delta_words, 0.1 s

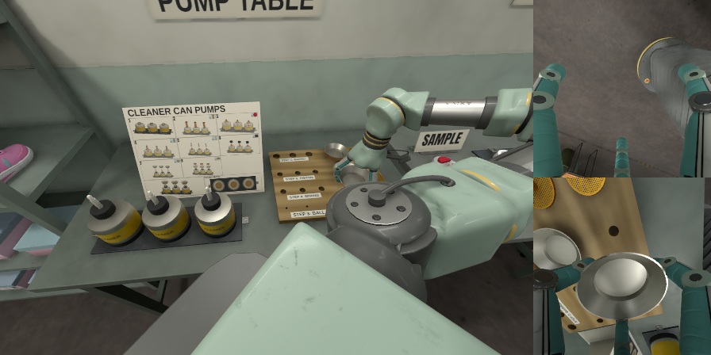R 272 458 398, 0 100 1, -69 0 -72, 69, tips 0 -44 146, 36 21 146, -37 21 146. L -460 379 -194, 0 100 0, 35 0 94, 142, tips 0 82 147, 71 -41 147, -71 -41 147. Base. Head -50 48. Camera 568, 0 74 67, 100 0 0

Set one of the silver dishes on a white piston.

R left 63 up 32 near 8 tipaway 0 close 15t500506499i485494497m515495497 L right 0 tipaway 0
